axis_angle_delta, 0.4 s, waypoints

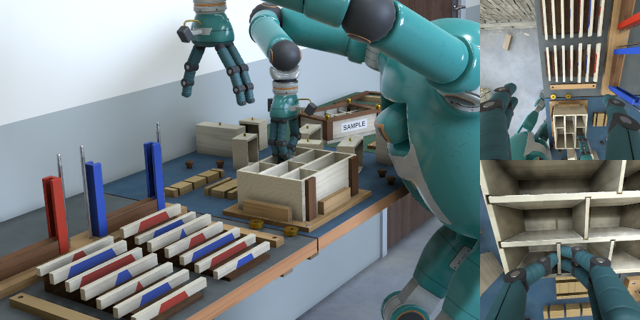R 383 -84 104, 2 4 -100, 71 71 4, 0, tips 0 -9 144, 12 6 146, -12 6 146. L 583 247 328, 0 0 -100, 63 -77 -1, 126, tips 0 75 145, 12 -74 147, -12 -74 147. Base. Camera 753 1672 598, -14 -95 -27, -99 16 -5

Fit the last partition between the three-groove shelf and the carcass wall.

right position: 0.0 0.0 0.0; rotation: -0.06 0.99 0.08 0.2; gripper: 0.2; thumb: 0.0 -0.3 0.0; index: 0.0 0.2 0.0; middle: 0.0 0.2 0.0
left position: 0.1 0.0 -0.1
base: 0.0 0.0 0.0
